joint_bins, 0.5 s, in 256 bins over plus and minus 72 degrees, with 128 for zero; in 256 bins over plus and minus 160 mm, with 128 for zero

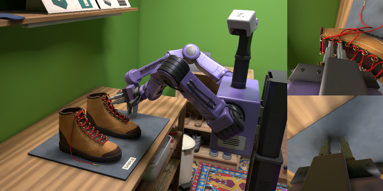R joints 125 10 35 74 -17 -76 165, 590 -123 35, 0 0 -100, -94 34 0, 30. L joints 139 18 46 114 -114 -70 46, 613 77 174, 93 4 -37, -37 -2 -93, 12. Torso joints 603. Base. Camera 58 1267 671, 30 -89 -34, -94 -33 4

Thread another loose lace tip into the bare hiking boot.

124 115 126 115 141 132 119 59 128 128 128 128 128 128 128 33 128 128 128 128
